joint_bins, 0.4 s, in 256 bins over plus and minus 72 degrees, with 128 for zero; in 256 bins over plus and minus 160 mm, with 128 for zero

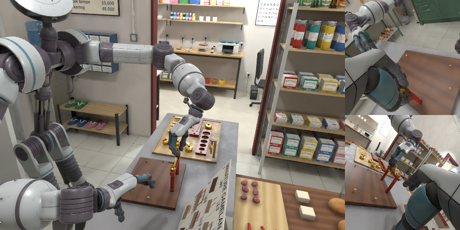R joints 22 50 -2 97 108 -66 -64, 620 -354 995, 22 43 -87, 37 79 49, 119, tips 21 -14 152, 30 130 154, 6 130 154. L joints 102 25 -104 78 129 -66 -80, 687 -19 1014, 0 2 -100, 50 86 2, 13, tips 24 -41 152, 33 -73 154, 9 -77 154. Torso joints 544. Base. Camera 909 -969 1620, -24 88 -41, 96 28 4

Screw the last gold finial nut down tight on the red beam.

128 128 128 128 128 128 128 255 128 128 128 128 128 128 128 128 128 142 137 108 152 110 177 198 37 126 130 129 128 126 129 128 128 128 128 128 128 128
